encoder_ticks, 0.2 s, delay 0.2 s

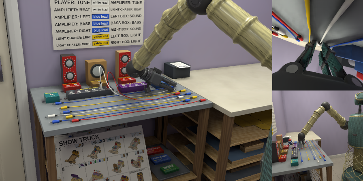R joints 127 3 -11 85 -50 -78 -42, 740 -519 31, -45 -75 -48, 86 -51 0, 20. Torso joints 525. Base. Camera 131 739 503, 51 -79 -34, -83 -55 3
3489,2077,1923,3020,1481,1162,1574,20,525,0,0,2048

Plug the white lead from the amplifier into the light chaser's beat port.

3488,2076,1924,3019,1482,1161,1574,0,525,0,0,2048
